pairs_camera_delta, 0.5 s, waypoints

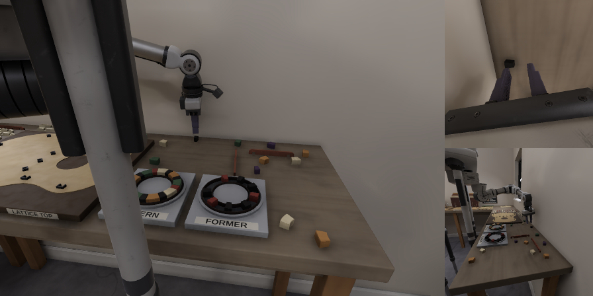R -95 -73 821, 1 83 55, 5 55 -83, 30. Base. Camera 1220, 2 -90 -44

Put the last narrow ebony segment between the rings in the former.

position x=-5 y=+10 z=+32 rotation rx=+1.1 ry=+6.2 rz=+4.4 | base forward=+0 left=+0 turn_left=+0.0
